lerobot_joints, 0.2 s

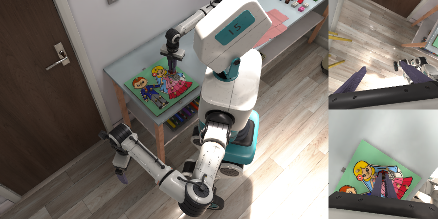R joints 88 69 -99 123 -97 81 -27, 370 -295 68, 1 0 -100, -99 15 -1, 10. L joints -3 112 16 113 116 -92 27, 349 404 266, 0 0 -100, 0 -100 0, 128. Torso joints 307. Base. Camera 83 754 1304, 17 -52 -84, -96 -28 -2
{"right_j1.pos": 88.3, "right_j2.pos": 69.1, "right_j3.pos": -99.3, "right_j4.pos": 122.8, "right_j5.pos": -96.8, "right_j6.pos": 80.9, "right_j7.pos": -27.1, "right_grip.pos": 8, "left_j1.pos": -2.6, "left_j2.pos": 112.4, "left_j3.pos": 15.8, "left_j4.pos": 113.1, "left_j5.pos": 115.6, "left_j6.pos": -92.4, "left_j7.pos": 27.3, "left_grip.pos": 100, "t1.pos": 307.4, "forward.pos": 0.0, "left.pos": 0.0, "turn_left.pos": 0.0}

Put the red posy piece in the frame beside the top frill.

{"right_j1.pos": 86.6, "right_j2.pos": 69.9, "right_j3.pos": -99.8, "right_j4.pos": 127.8, "right_j5.pos": -99.0, "right_j6.pos": 80.7, "right_j7.pos": -19.0, "right_grip.pos": 0, "left_j1.pos": -2.7, "left_j2.pos": 112.4, "left_j3.pos": 15.8, "left_j4.pos": 113.1, "left_j5.pos": 115.6, "left_j6.pos": -92.4, "left_j7.pos": 27.3, "left_grip.pos": 100, "t1.pos": 307.5, "forward.pos": 0.0, "left.pos": 0.0, "turn_left.pos": 0.0}
